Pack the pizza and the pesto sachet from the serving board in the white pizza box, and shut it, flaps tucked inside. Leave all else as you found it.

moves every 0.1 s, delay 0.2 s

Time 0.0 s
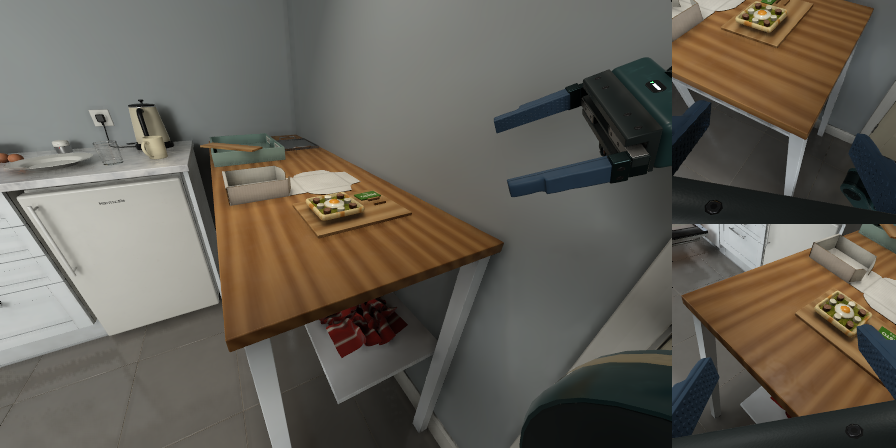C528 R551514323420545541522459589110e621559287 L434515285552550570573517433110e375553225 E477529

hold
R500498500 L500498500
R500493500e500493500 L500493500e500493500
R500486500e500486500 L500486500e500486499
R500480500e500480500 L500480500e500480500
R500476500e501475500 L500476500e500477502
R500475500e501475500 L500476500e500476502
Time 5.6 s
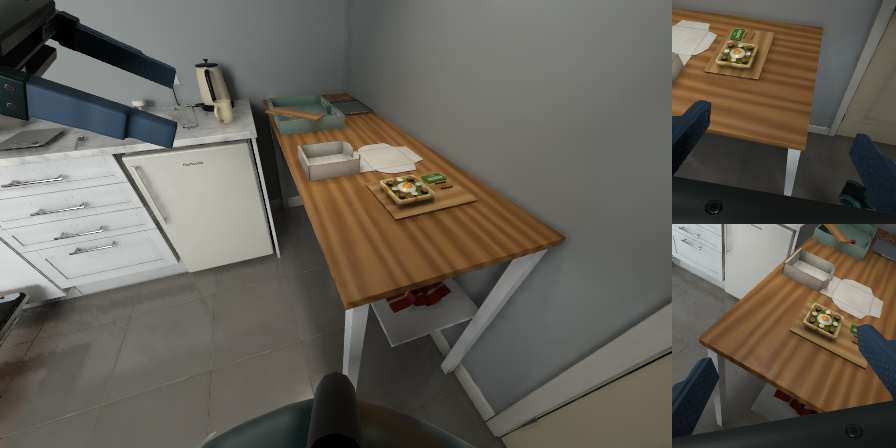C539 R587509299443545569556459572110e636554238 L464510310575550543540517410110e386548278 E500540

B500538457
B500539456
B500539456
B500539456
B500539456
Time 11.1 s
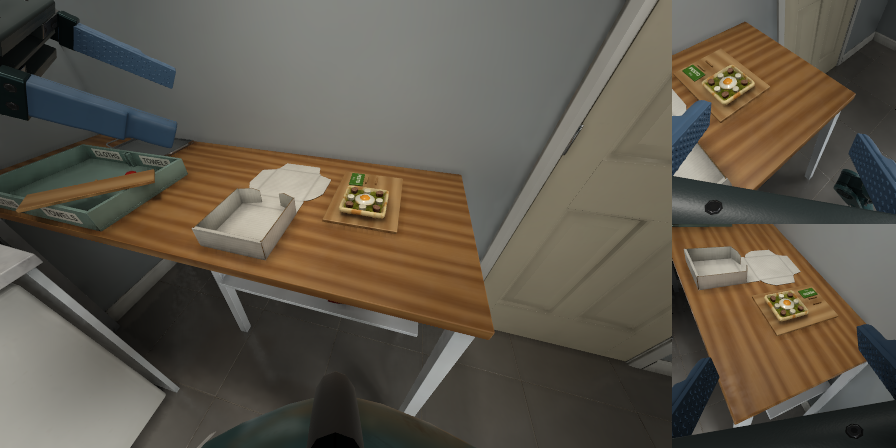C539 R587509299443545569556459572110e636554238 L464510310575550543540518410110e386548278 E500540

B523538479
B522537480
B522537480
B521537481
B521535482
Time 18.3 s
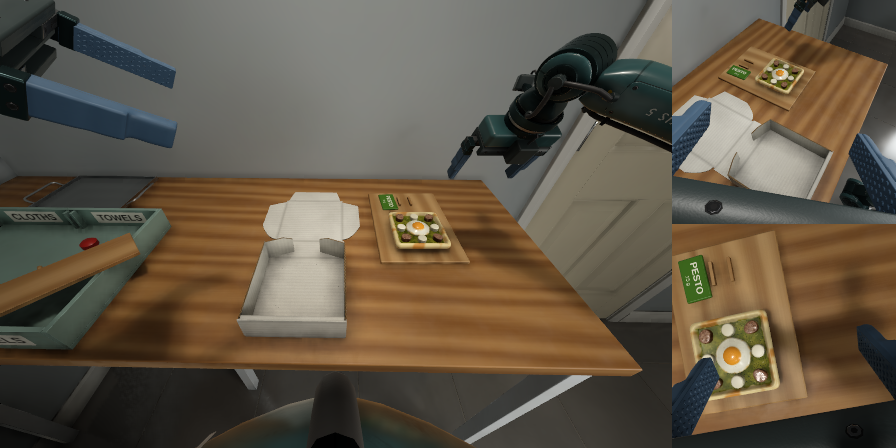C539 R577559362499591542600501502110e620526281 L464510310575550543540517410110e386548278 E500540

hold
R500501500500500499460 L501501501500500500460
R500501500500500499460 L504504504499498500460
R500501500500500500460 L509509508497495501460
R500502500500500500460 L517517514495491502460
R500503500500500500460 L525525520493487502460
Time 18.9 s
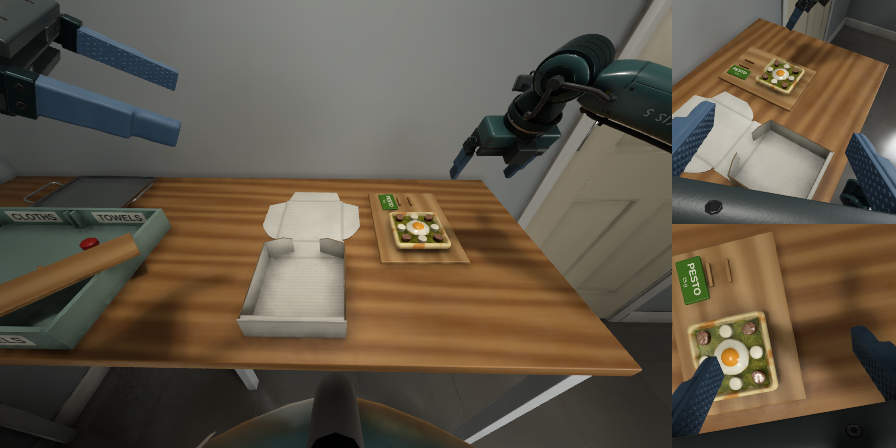C539 R577559362500591542600500502092e620526281 L465511311574551544542516411095e387548279 E500540

R500505500500500500461 L529529524492484502460
R500506500 L529530525492484503468
R500507500 L529531525492484503500
R500507500 L529531525491483503500
R501509500 L530531526491483503500
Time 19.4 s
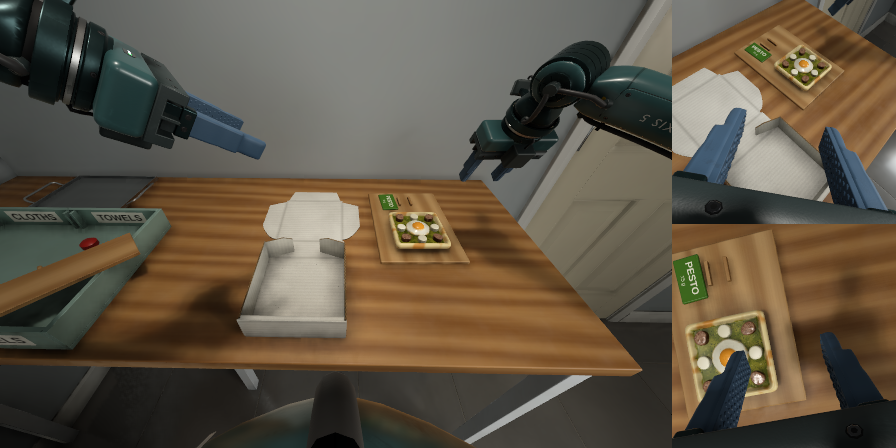C539 R577562362500591542600500502047e620527281 L479526323559561554563507423050e396546289 E500540

R501510500 L530530525492483503500
R500511500 L530531525492483502500
R500511500 L529531524492484502500
R500511500 L529531524491484503500
R500511500 L530530524491483503500
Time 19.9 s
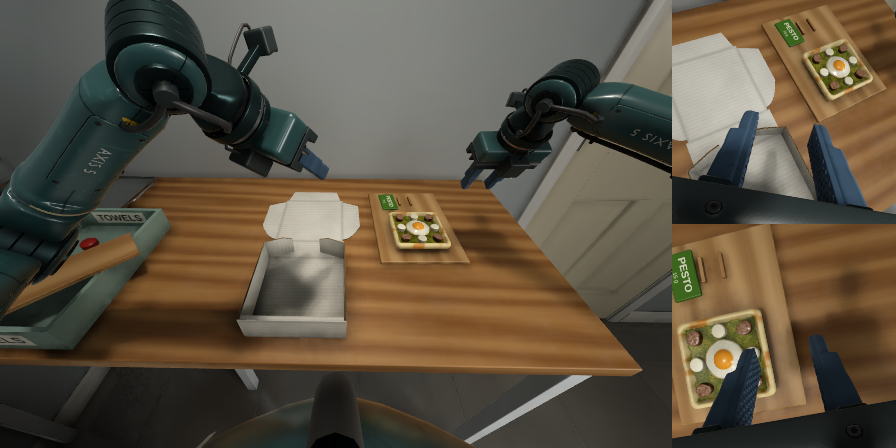C539 R577567362500591542600500502040e621529280 L495543337538572558584499446040e415546301 E500540

R500510500 L530530524492483503500
R500508500 L529531524492484503500
R500506500 L529531523491484503500
R500506500 L530530523491484502500
R500505500 L529529522492484502500
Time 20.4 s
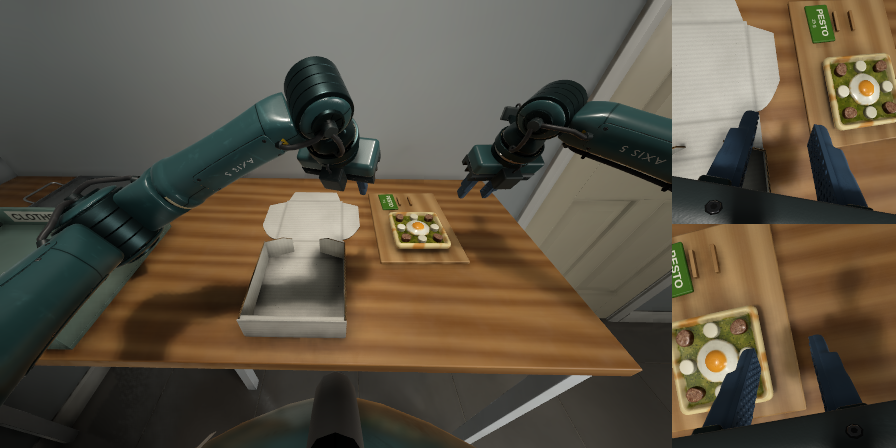C539 R577572362500591542600499502040e622531280 L511560351516583553597498475040e439546307 E500540

R500504500 L526527520493485502500
L520519515495489502500
R500501500 L513512509496493501500
R500500500 L506506504
hold
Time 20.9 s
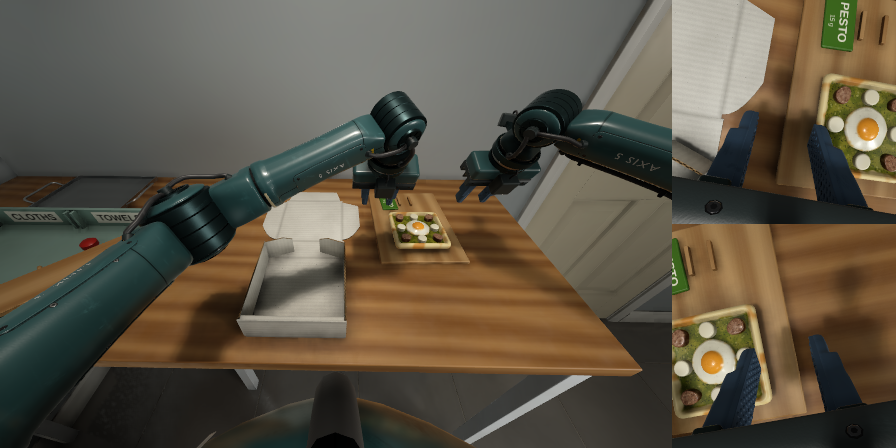C539 R577574362500591542600500502040e622531280 L524573361500590543600500500040e461545306 E500540

hold
hold
R501508500 L500508501
R502519501 L499518503
R504532501500501500500 L498531506
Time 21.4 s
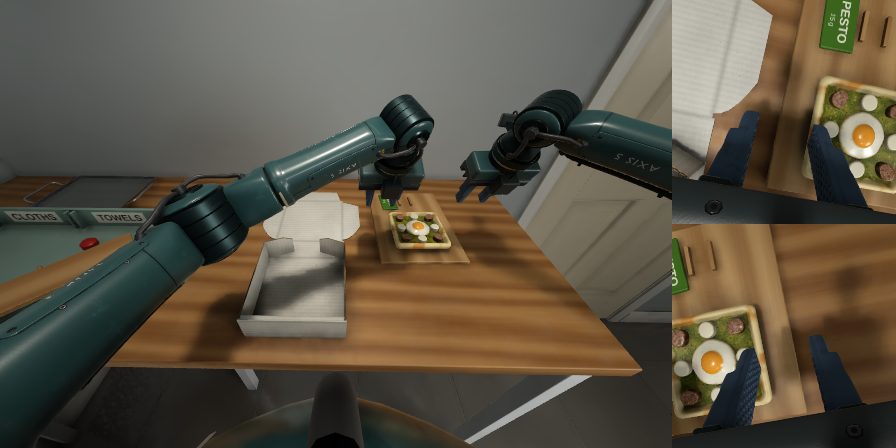C539 R577576362500591542600500502040e622532280 L525576362499591542600500502040e461545306 E500540

R505541501e502511498 L498539507e499522496
R503541501e501510498 L499539504
R501534500 L500533502
R500526500 L500525501
R500519500 L501518500
